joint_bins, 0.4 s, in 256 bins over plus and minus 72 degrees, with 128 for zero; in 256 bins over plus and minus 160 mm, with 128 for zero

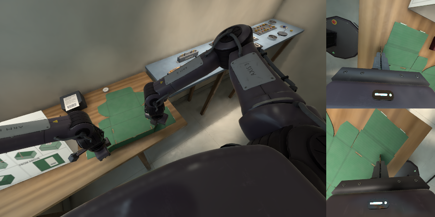R joints 95 27 -126 106 -58 -16 33, 444 -138 65, 18 -8 -98, -72 -69 -7, 2. L joints 93 33 -126 111 -62 -15 89, 396 168 58, 8 11 -99, 97 22 10, 2. Torso joints 794. Base. Camera 121 -29 694, 52 -23 -82, -41 -91 0

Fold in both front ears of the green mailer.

129 122 127 124 136 130 51 1 129 128 127 126 130 126 96 0 129 128 128 128
